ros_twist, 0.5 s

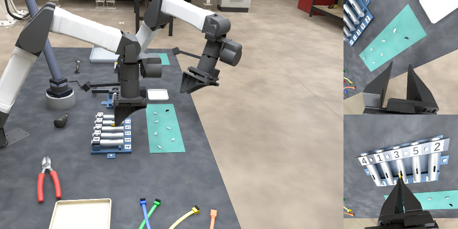R 316 -42 55, 6 -6 -100, -64 76 -9, 3. L 413 215 101, -13 -33 -94, 13 93 -34, 40. Camera 926 -707 588, -46 74 -49, 84 55 5

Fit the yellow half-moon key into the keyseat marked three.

right_twist: {linear: {x: -0.002, y: 0.002, z: -0.008}, angular: {x: 0.00, y: 0.00, z: 0.00}}
right_gripper: {position: 0.000}
left_twist: {linear: {x: 0.000, y: 0.000, z: 0.000}, angular: {x: 0.00, y: 0.00, z: 0.00}}
left_gripper: {position: 0.040}
